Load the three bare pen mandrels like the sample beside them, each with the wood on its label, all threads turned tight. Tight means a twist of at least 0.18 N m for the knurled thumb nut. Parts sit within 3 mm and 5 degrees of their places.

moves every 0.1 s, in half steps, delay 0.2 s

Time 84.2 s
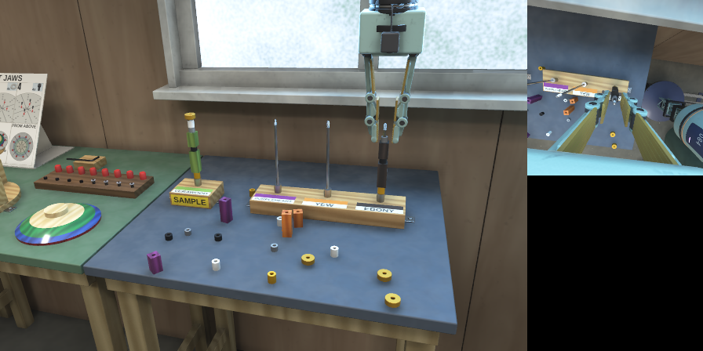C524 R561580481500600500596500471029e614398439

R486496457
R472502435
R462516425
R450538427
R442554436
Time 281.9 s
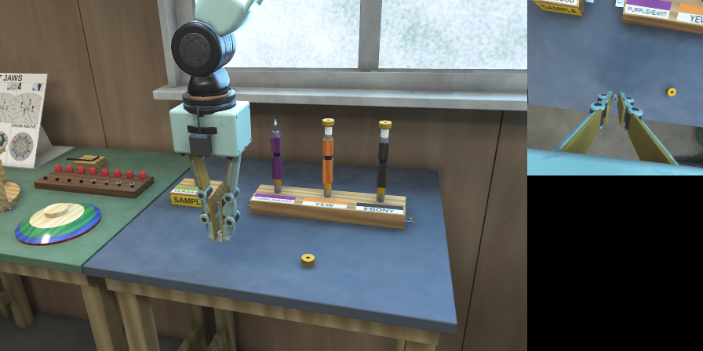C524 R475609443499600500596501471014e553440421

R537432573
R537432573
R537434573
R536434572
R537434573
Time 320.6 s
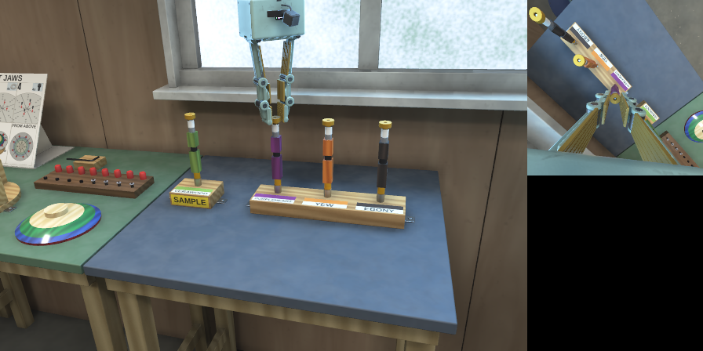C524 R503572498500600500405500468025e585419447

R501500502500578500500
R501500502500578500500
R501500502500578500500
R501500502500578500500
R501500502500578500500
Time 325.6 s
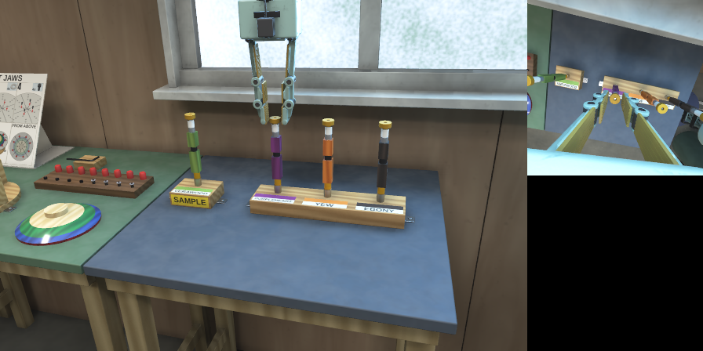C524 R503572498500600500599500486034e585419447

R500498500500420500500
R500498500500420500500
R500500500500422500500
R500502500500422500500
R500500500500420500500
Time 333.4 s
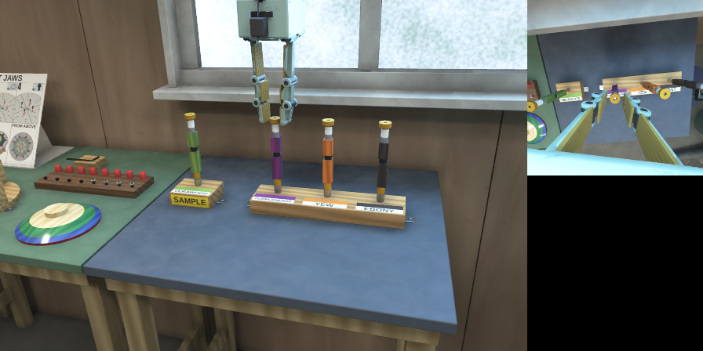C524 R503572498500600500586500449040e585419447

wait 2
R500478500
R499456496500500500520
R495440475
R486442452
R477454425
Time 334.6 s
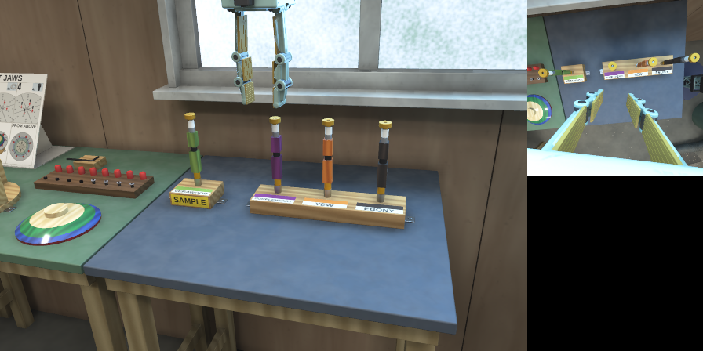C524 R497556477500600501586501449060e588411433

R495498488
hold
hold
hold
hold
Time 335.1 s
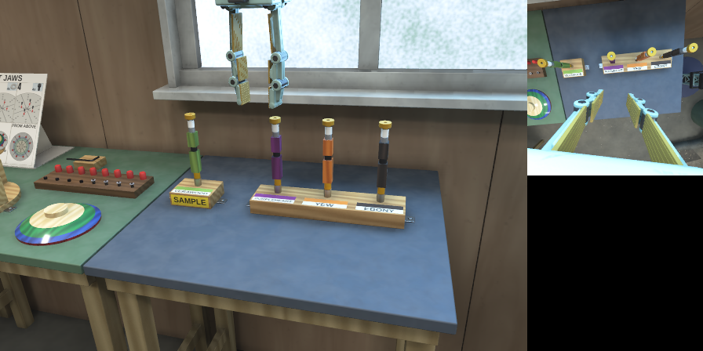C524 R495554471500600500586500450060e588410430

hold
hold
hold
hold
hold
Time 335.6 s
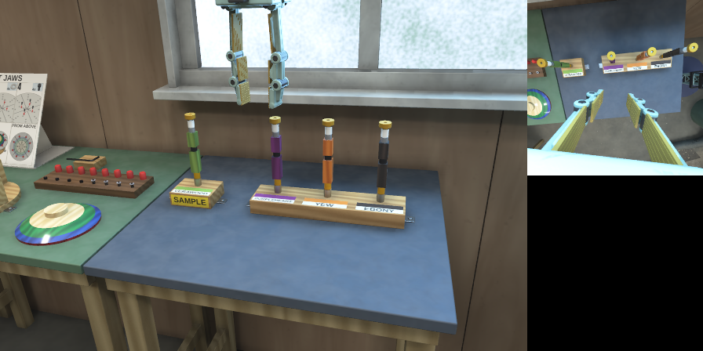C524 R495554471500600500586500450060e588410430

hold
hold
hold
hold
hold
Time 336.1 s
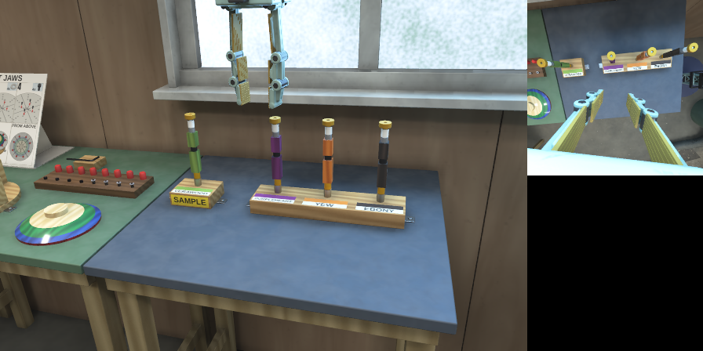C524 R495554471500600500586500450060e588410430

done
